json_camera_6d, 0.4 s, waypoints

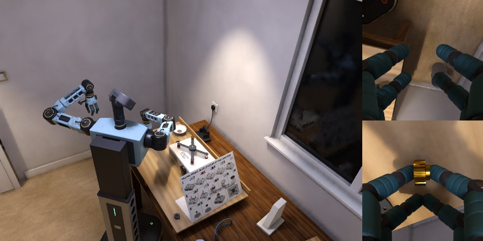R -278 122 2306, -3 80 60, -100 0 -5, 9, tips 18 -13 130, 19 13 130, -19 6 128, -19 -6 127. L -647 -65 2069, -2 80 60, -70 -44 56, 28, tips 19 22 131, 19 -22 131, -19 -21 131, -19 21 131. Base. Camera 1607, 3 -80 -60
{"right": {"position": [-0.278, 0.122, 2.306], "rotation": [0.039, 0.604, -0.796, -0.999, 0.000, -0.048], "gripper": 0.009, "thumb": [0.018, -0.013, 0.130], "index": [0.019, 0.013, 0.130], "middle": [-0.019, 0.006, 0.128], "ring": [-0.019, -0.006, 0.127]}, "left": {"position": [-0.647, -0.065, 2.069], "rotation": [-0.712, 0.408, -0.571, -0.701, -0.443, 0.559], "gripper": 0.028, "thumb": [0.019, 0.022, 0.131], "index": [0.019, -0.022, 0.131], "middle": [-0.019, -0.021, 0.131], "ring": [-0.019, 0.021, 0.131]}, "base": [0.000, 0.000, 0.000]}

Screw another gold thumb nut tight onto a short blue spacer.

{"right": {"position": [-0.198, 0.112, 2.209], "rotation": [0.577, 0.502, -0.644, -0.817, 0.332, -0.472], "gripper": 0.000, "thumb": [0.018, -0.004, 0.127], "index": [0.019, 0.000, 0.124], "middle": [-0.019, 0.000, 0.125], "ring": [-0.019, -0.001, 0.125]}, "left": {"position": [-0.647, -0.065, 2.068], "rotation": [-0.712, 0.407, -0.571, -0.701, -0.444, 0.558], "gripper": 0.028, "thumb": [0.019, 0.022, 0.131], "index": [0.019, -0.022, 0.131], "middle": [-0.019, -0.022, 0.131], "ring": [-0.019, 0.021, 0.130]}, "base": [0.000, 0.000, 0.000]}
